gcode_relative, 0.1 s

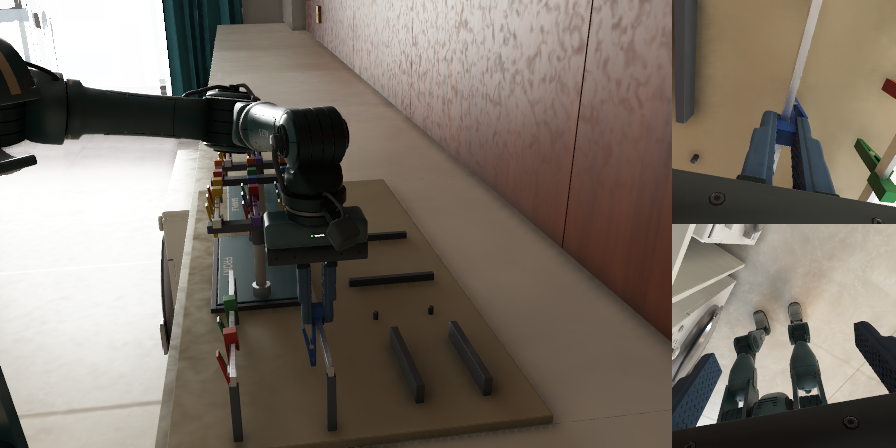R 395 -133 258, 0 0 -100, 0 -100 0, 110. L 466 345 101, -1 1 -100, -72 -70 0, 14. Base. Camera 878 -189 481, -54 75 -37, 82 58 -2

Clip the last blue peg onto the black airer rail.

T2 G91 G1 X-0.3 Y-0.1 Z13.4 A0.0 B0.0 C0.0 S0.0
